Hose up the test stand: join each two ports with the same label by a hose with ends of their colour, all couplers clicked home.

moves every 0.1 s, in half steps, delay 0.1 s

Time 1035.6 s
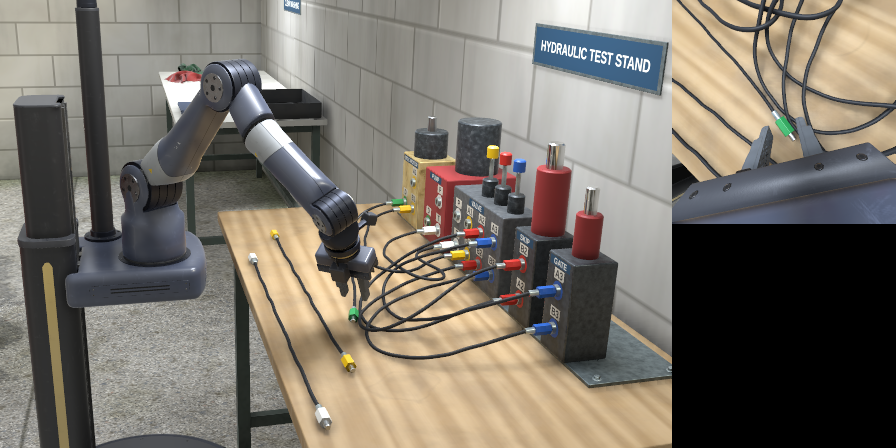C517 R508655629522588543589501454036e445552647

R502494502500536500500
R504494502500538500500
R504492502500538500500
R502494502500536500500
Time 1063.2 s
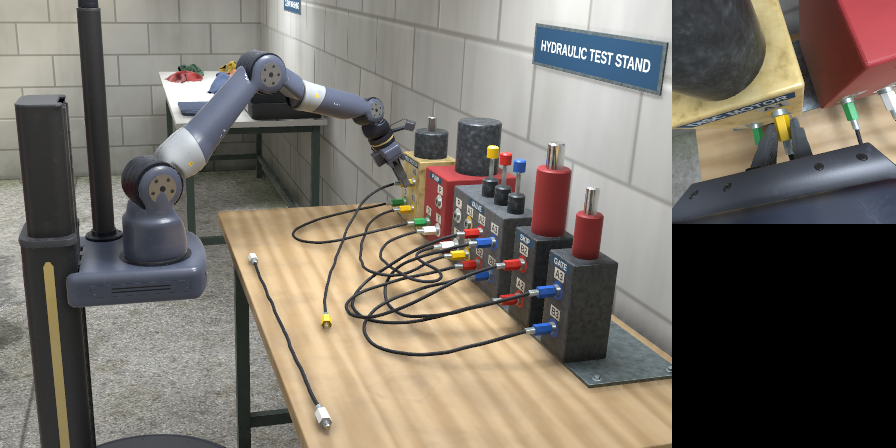C517 R546637781548587512524500403020e452557729

R492484495
R485472492
R464456478
R446444458500502500500
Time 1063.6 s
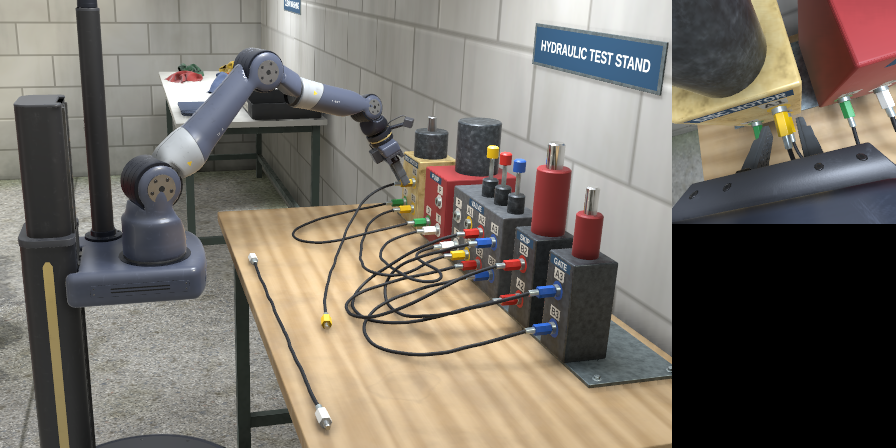C517 R544634780548587512524500403036e451554728

R441454433500510500500
R445476412500520500500
R452492400500528500500
R455498397500532500500
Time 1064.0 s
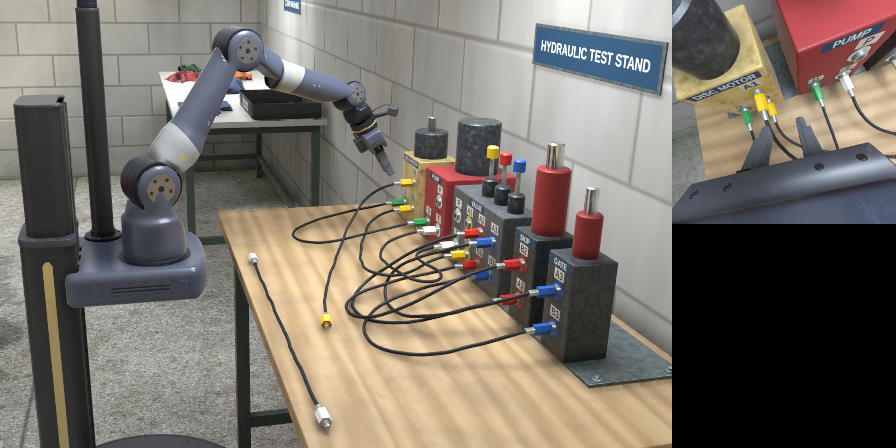C517 R533625766549587508516500401036e439541719

R459502395500534502500
R463506391500534502500
R467510392498534500500
R469510392498534500500
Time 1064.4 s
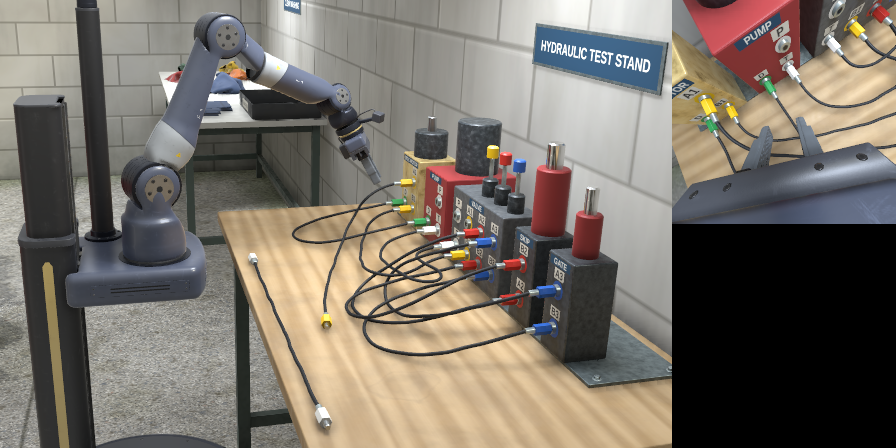C517 R524626743549587496491501400036e431534710

R469510392500536500500
R469512392500536500500
R472514390500536500500
R472514390500534502500
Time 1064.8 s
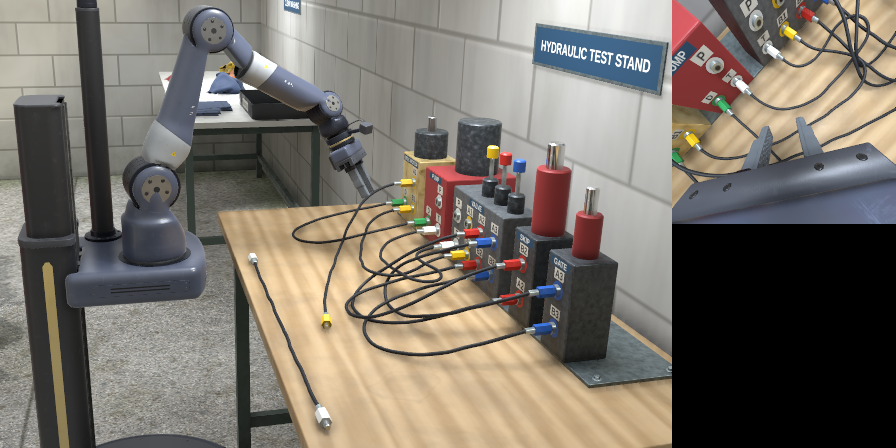C517 R517628720547587483465501406036e426530703

R472516390498534502500
R473516393498534500500
R471516392500536500500
R471518394500536500500
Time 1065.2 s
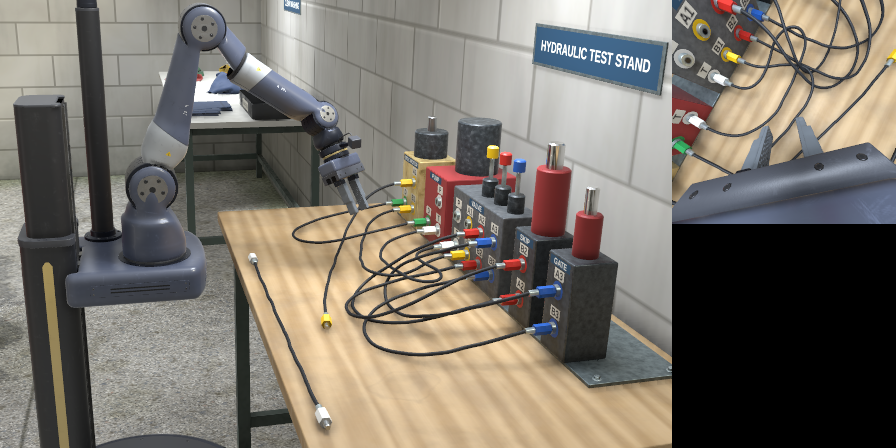C517 R511632696541587471442500419036e424529697

R473520393498534500500
R473520393498534500500
R473520393498534500500
R473522395500534500500
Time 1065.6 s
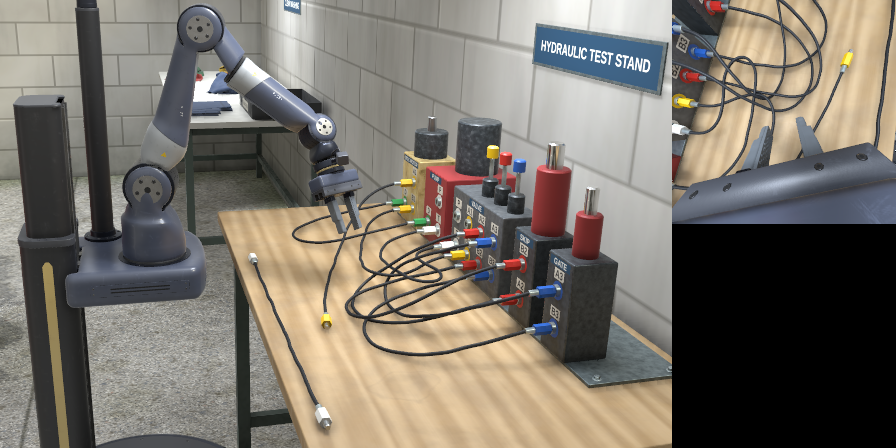C517 R505636672532587461422500437036e425529692

R473526395500536500500
R475528397498536500500
R475530399498534502500
R475532399500534502500
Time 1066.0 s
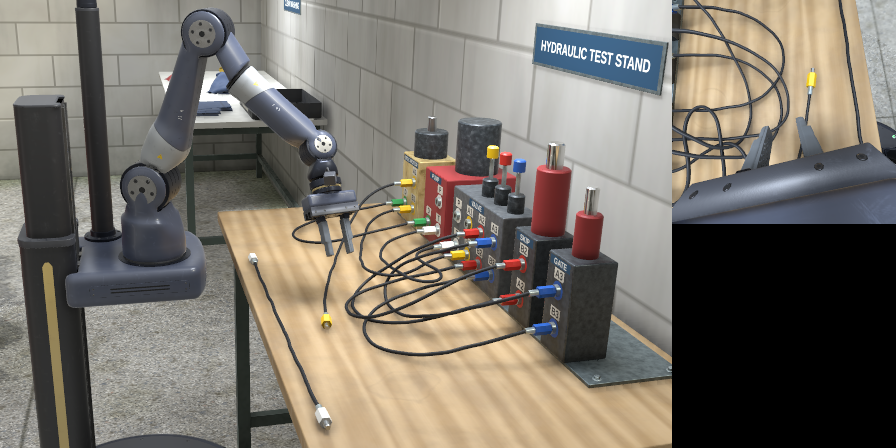C517 R499642649520587454408501460036e430531685

R476536405500534500500
R477542415498534500500
R483542438498528500500
R488538459498522500500
